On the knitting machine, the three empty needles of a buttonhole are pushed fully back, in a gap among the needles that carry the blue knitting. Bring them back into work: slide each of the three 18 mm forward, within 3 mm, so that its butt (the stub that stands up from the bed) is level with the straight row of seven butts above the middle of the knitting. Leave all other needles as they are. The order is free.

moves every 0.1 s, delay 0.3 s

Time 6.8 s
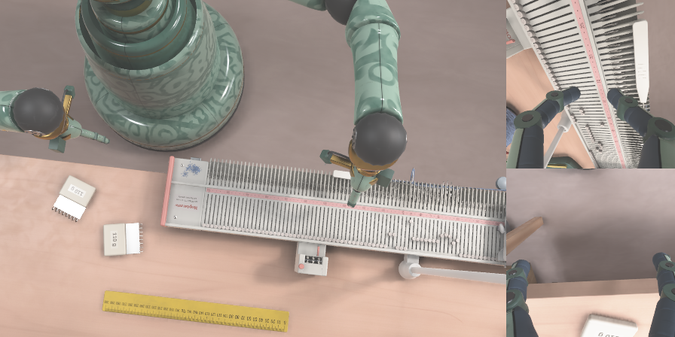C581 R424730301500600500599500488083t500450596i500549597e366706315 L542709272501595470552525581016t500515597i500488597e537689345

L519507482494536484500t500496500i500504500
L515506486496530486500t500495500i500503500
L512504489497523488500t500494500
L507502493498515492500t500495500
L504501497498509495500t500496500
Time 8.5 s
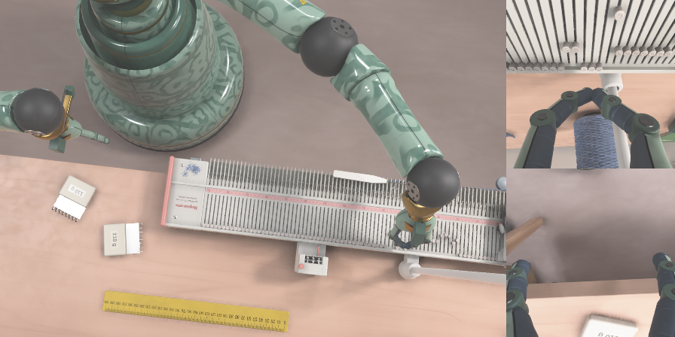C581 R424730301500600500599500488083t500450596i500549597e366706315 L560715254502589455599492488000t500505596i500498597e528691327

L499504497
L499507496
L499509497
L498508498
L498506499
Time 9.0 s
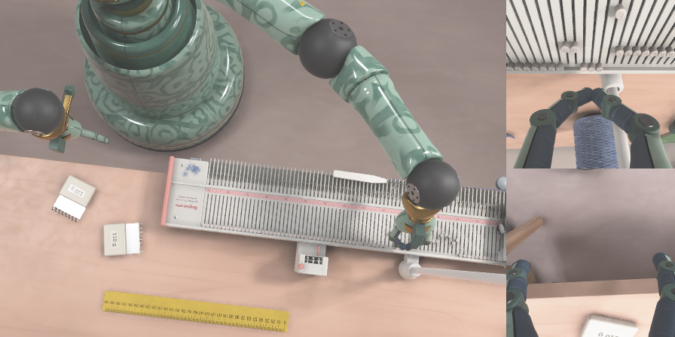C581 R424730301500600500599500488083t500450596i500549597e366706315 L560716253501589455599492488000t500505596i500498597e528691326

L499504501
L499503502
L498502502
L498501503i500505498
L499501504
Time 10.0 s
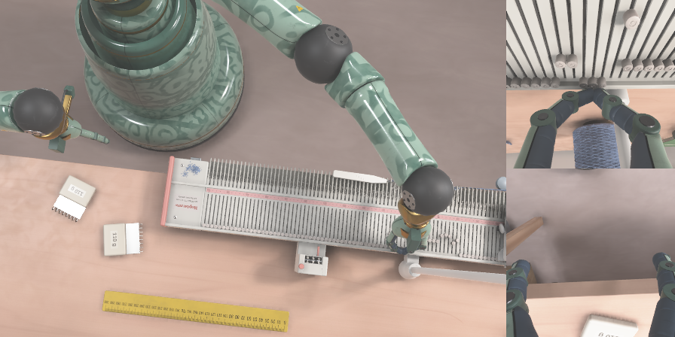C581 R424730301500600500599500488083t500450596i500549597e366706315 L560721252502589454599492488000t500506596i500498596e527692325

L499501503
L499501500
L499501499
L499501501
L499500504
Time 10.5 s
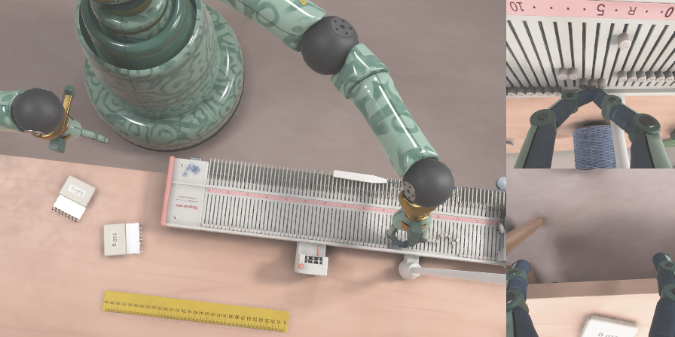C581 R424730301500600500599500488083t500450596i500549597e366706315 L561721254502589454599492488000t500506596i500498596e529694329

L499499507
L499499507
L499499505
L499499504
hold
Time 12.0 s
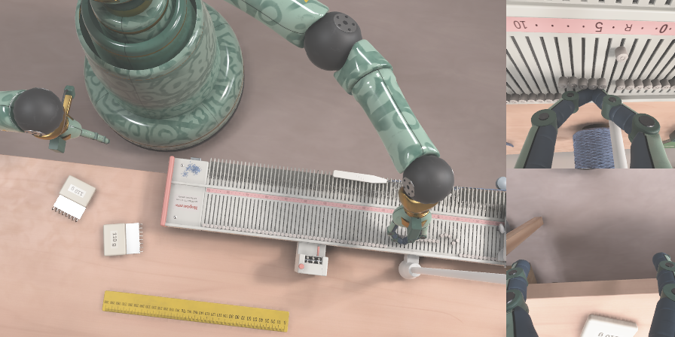C581 R424730301500600500599500488083t500450596i500549597e366706315 L561722256501589455599492488000t500505596i500498597e530694330

L500469508t500525504i500470504
L500465513t500540500i500456500
L500465516t500533498i500461497
L501470516t500521496
L501476515
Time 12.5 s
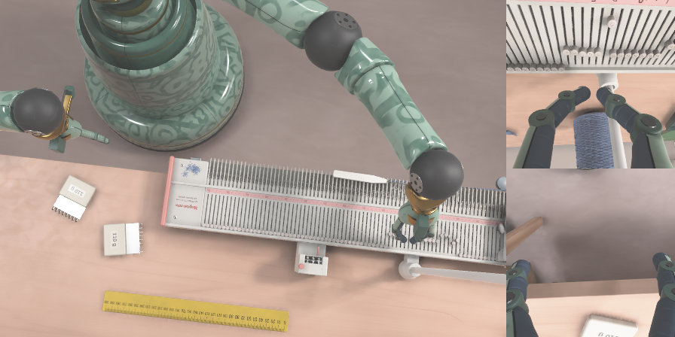C581 R424730301500600500599500488083t500450596i500549597e366706315 L561711256502589455599492488014t500515599i500490600e530690329

L500485511
L499491507
L499496504
hold
hold
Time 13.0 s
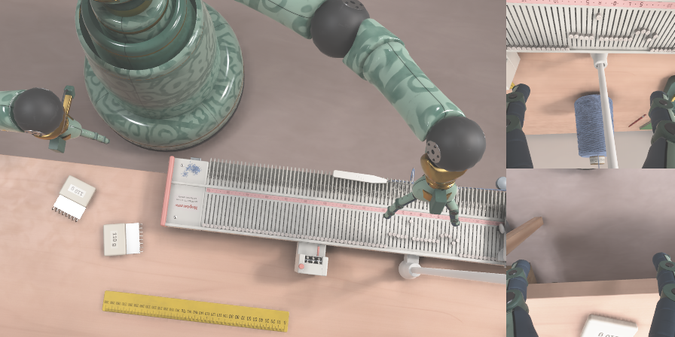C581 R424730301500600500599500488083t500450596i500549597e366706315 L562697264502589455599492488083t500549597i500452597e532686333

hold
hold
hold
hold
hold
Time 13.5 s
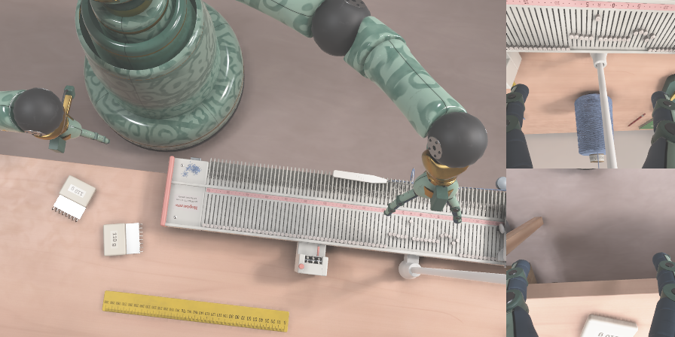C581 R424730301500600500599500488083t500450596i500549597e366706315 L562697264502589455599492488083t500550597i500451597e532686333

hold
hold
hold
hold
hold
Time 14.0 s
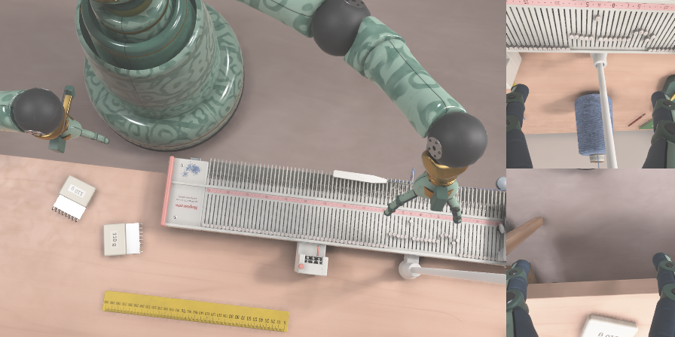C581 R424730301500600500599500488083t500450596i500549597e366706315 L562697264502589455599492488083t500550597i500451597e532686333

done
